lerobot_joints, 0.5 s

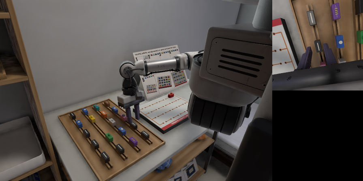R joints 67 93 -97 125 -82 89 -123, 587 -35 68, -20 0 -98, -1 100 0, 32. Torso joints 601. Base. Camera 96 345 522, 70 -56 -45, -61 -79 2
{"j1.pos": 67.1, "j2.pos": 92.7, "j3.pos": -97.1, "j4.pos": 125.2, "j5.pos": -82.4, "j6.pos": 88.9, "j7.pos": -123.2, "grip.pos": 29, "t1.pos": 601.0, "forward.pos": 0.0, "left.pos": 0.0, "turn_left.pos": 0.0}

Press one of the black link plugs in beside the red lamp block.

{"j1.pos": 66.8, "j2.pos": 91.8, "j3.pos": -98.7, "j4.pos": 124.8, "j5.pos": -83.9, "j6.pos": 87.9, "j7.pos": -123.1, "grip.pos": 29, "t1.pos": 601.0, "forward.pos": -0.2, "left.pos": -0.2, "turn_left.pos": 0.0}
